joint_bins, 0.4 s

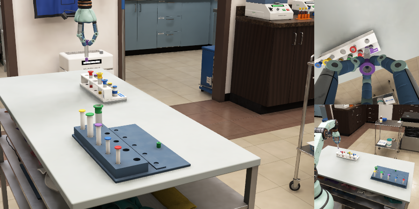R joints -18 52 41 -2 80 -17, 640 203 209, 1 1 -100, 82 58 1, 11, tips 0 -13 146, 13 7 146, -11 7 146. Torso joints 302. Base. Camera 4 -1600 540, 46 83 -31, 88 -48 2

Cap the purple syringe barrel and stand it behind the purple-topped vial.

128 132 145 128 107 129 0 128 128 128 128 128 128 128 128 128 128 128 128 128
